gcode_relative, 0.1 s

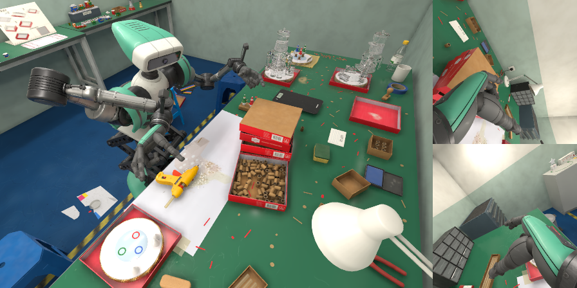R 471 -443 332, 79 -50 -35, -51 -86 6, 96, tips 15 -12 123, 24 105 124, 6 106 125, -10 40 66, -21 39 59. L 542 166 307, 21 -96 18, -93 -14 33, 72, tips 15 12 123, 16 -105 124, 6 -44 75, -10 -40 66, -21 -39 60. Base. Camera 782 -750 809, -30 65 -70, 91 40 -2

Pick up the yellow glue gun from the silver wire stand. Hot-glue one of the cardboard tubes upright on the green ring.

T2 G91 G1 X0.0 Y0.0 Z0.0 A0.0 B0.0 C0.0 S71.9
M100 (base) -7.2 -23.9 -0.7
